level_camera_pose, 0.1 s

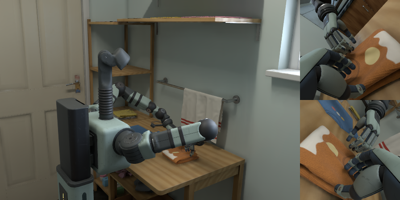R 223 674 1475, -7 97 22, -32 -23 92, 32, tips 12 17 104, 18 62 105, 3 62 106, -11 62 102. L 159 669 1577, 17 97 -17, -69 24 69, 33, tips 12 -17 104, 18 -62 105, 3 -62 105, -11 -62 102. Base. Camera 726, 0 25 97, 100 -1 0
R556669619493597522468477592032t500500500i500500500m500500500r500500500 L540667644517597483431524569033t500500500i500500500m500500500r500500500 B500500500

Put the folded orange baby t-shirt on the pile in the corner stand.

R556670619493597522468477592032r500499500 L540669644517597483431524569033r500501500
